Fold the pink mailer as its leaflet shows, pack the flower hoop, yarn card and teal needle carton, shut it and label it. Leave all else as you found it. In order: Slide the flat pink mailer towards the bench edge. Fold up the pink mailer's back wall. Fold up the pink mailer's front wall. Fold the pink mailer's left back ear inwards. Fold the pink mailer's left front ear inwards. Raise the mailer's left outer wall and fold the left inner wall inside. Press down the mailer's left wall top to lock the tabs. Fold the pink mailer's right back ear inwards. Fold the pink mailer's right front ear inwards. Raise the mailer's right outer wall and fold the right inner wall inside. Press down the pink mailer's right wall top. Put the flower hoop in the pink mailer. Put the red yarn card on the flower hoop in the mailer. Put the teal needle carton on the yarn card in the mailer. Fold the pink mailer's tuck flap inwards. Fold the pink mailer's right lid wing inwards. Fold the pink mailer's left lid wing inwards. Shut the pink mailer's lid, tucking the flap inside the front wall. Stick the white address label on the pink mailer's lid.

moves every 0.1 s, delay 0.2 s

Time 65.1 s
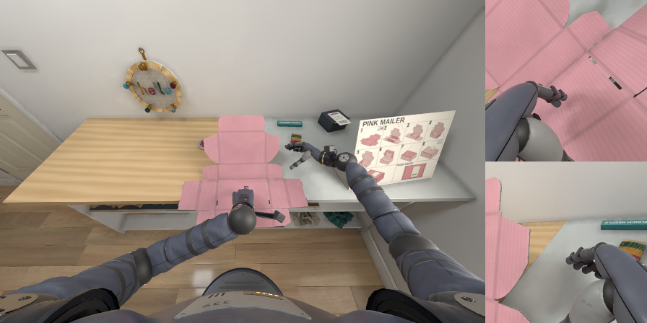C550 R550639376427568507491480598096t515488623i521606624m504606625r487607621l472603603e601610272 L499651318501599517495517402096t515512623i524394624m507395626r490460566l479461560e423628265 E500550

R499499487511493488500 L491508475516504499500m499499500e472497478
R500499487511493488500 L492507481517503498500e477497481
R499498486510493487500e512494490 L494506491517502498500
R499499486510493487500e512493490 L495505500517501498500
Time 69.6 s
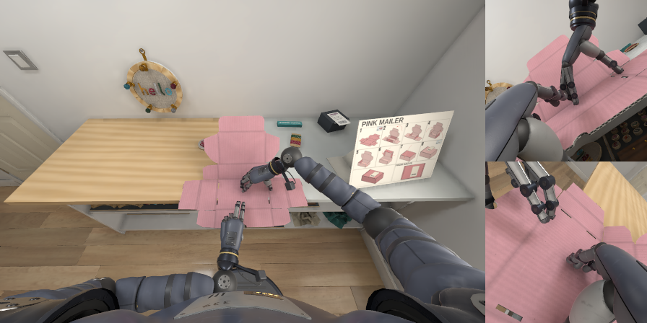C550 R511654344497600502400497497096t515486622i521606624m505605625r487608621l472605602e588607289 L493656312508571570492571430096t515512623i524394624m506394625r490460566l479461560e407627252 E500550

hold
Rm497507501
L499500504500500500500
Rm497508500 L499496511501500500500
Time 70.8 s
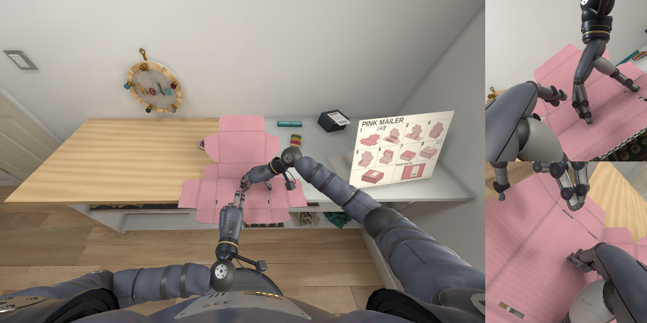C550 R511654344497600502400497497096t515488623i521606624m503607625r487608621l472605602e589607289 L492641318508571570491571430096t515516621i524394624m506394625r490460566l479461560e405625257 E500550

Rt502499500m499507500 L499481520495500500500t500491503e503498513
L499486524493500500500t500491503e504497516
L500490526492499501500e506496519
Rt502499500m500503501 L500493527491500501500t500492502
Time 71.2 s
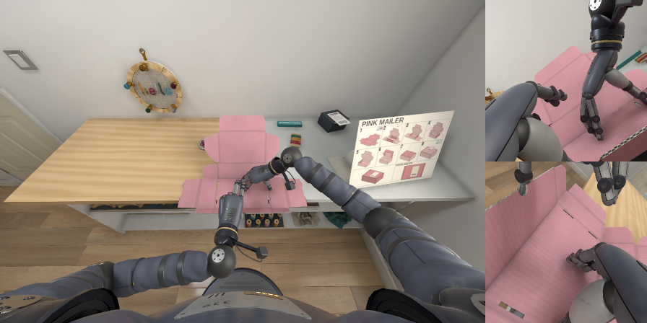C550 R511654344498600502400498497096t515488623i521606624m502611624r487608621l472605602e589607289 L492634326507576564491565424096t515513623i524394624m506394625r490460566l479461560e407624262 E500550

Rm501501501 L500496528491500501500
Rm501498502 L500500528491500501500
Rm502497502 L499503527491500501500
R503514498i500501500m502496502 L500505522492500501500
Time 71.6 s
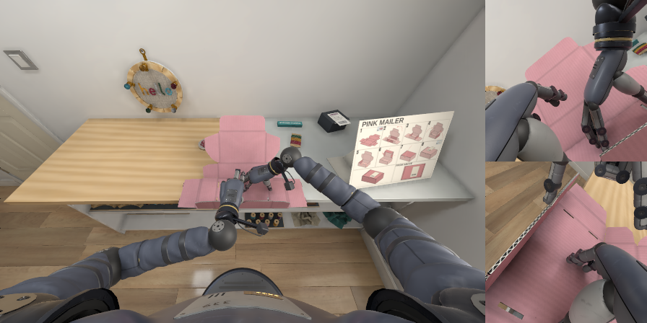C550 R511654344498600502400498497096t515487623i521606624m502613624r487608621l472605602e588607289 L493634337506585553490553416096t515514622i524394624m506394625r490460566l479461560e409622270 E500550

R502514498i500502499m502495502 L499507518494500501500t500491503
Rm502493502 L499509515495500500500
Rt501500500i500501500m502492503 L499509515495499500500
Rm502491502 L500510514495500501500t499492502e502496510
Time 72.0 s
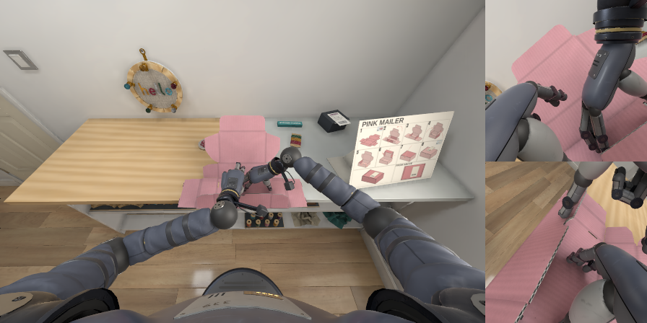C550 R511654344498600502400498498096t515487623i521607624m503613624r487608621l472605602e588607289 L492636342506589546490546412096t516512623i524394624m506394625r490460566l479461560e411621275 E500550

Rm503491502 L500510514496500501500
Rm503490502 L499507510t499493502
Rm503489503 L499505505499500500500
Rt501502501m503488504
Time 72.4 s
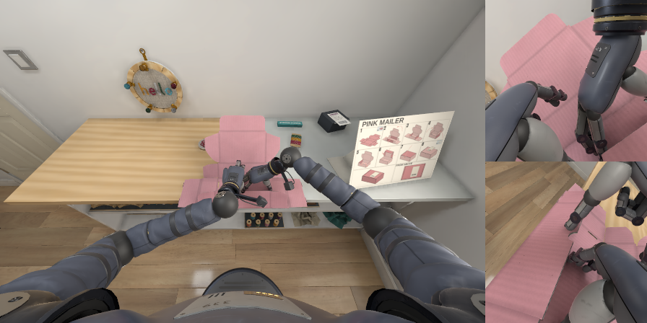C550 R511654344498600502400498498096t515485622i521607624m503612623r487608621l472605602e588607289 L493639346505591540490540409096t515512623i524394624m506394625r490460566l479461560e412620278 E500550

Rt501503501m503487504
Rm503486504 Lt499493502
Rm503485503
Rt500504501m503484503
Lt499494502
Rm503483503
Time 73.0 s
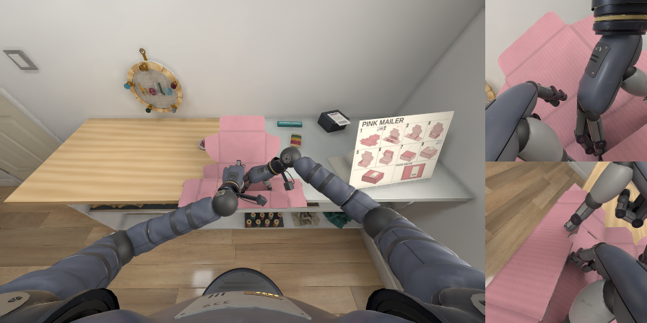C550 R511654344497600502400497498096t515485622i521607624m503611624r487608621l472605602e588607289 L493639346505592539490540409096t515512623i524394624m506394625r490460566l479461560e412619278 E500550

Rt500505502m503482504
Rt500504501i500499500m502488502
Rt500507502i500497501m501493501
Rt500512503i500495502
Rt500514504i500494502 L499502501501500501500
R504513498t500519505i500492503m501490503 L499496489506500500500
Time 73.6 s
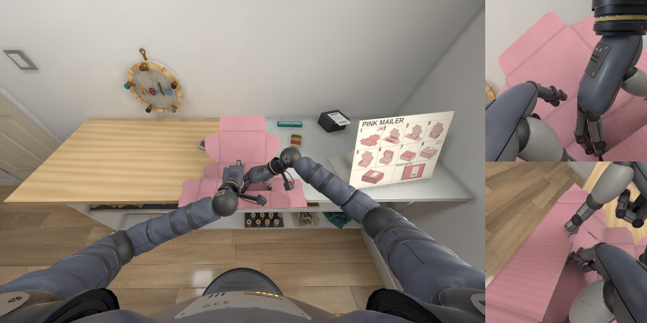C550 R511655344498600502400498498096t515485622i521606624m503612623r487608621l472605602e588607290 L493639346505592539490540409096t515512623i524394624m506394625r490460566l479461560e412619278 E500550

Rt500518504 L499491475511499499500
Rm501490503 L499490467514499499500
Rt500512503i500496501 L500493464515500499500t500499500e491507475
Rt500508502i500498500m501491502 L500501462514500499500t500501500e490506473
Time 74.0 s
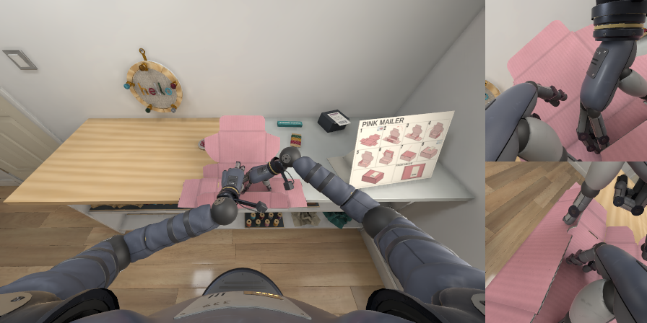C550 R511654344499600501400499498096t515489623i521603625m503613623r487608621l472605602e588607290 L493634337506585552491552415096t514507625i524394624m506394625r490460566l479461560e410622271 E500550

Rt500505501i500499500m501493502 L500507463513500499500t500502499e491507472
Rt500504501i500501500 L500506476508500499500t500504499
Rt500503501i500502499m501495502 Lt501504499
Rt501503501 Lt501503499
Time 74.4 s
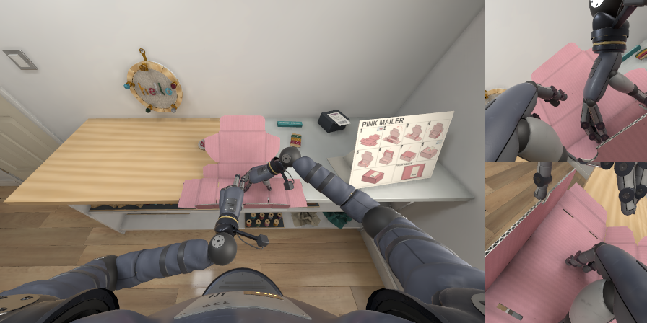C550 R511654344499600501400499498096t514488623i521602625m502611623r487608621l472605602e588607290 L493634323507574566492567426096t514509624i524394624m506394625r490460566l479461560e407624261 E500550

Rt501502501i500502499
hold
Rt500502500m501496502
Rt500501500 L501501501
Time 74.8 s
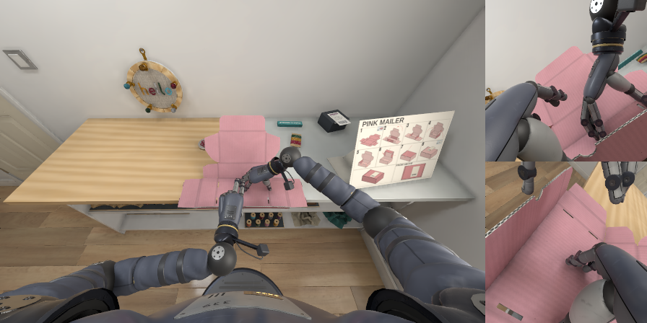C550 R511654344498600501400498498096t515488623i521603625m503611623r487608621l472605602e588607290 L493634323507574567492567426096t515512623i524394624m506394625r490460566l479461560e407624261 E500550

hold
hold
Ri500503499
hold
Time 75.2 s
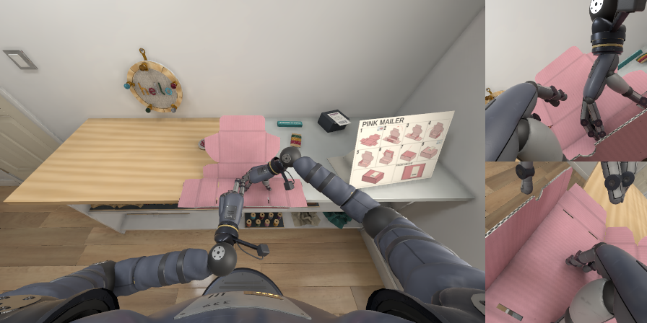C550 R511654344498600501400498497096t515488623i521603625m503611623r487608621l472605602e588607289 L493634323507574566492567426096t515512623i524394624m506394625r490460566l479461560e407625260 E500550

hold
hold
hold
hold
hold
hold
Rt501500500
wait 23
L495485503499501500500t500494501i500505501m500503500
L490471504498502501500t500490502i500508502m500511500
L490474506495502503500t500490501i500508501m500512500
L492485509491501506500i500506500m500505500
